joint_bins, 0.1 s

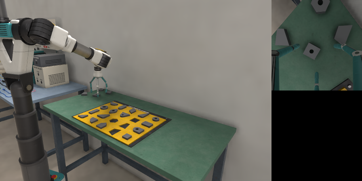R joints 59 26 -67 60 -116 82 -58, 624 -136 34, 0 3 -100, -5 -100 -3, 132, tips 0 -73 200, 62 37 200, -63 36 200. Torso joints 516. Base. Camera -748 -984 572, 89 33 -31, 34 -94 0

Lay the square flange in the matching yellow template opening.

126 126 127 123 127 124 124 189 128 131 128 127 127 128 130 127 128 128 128 128 128
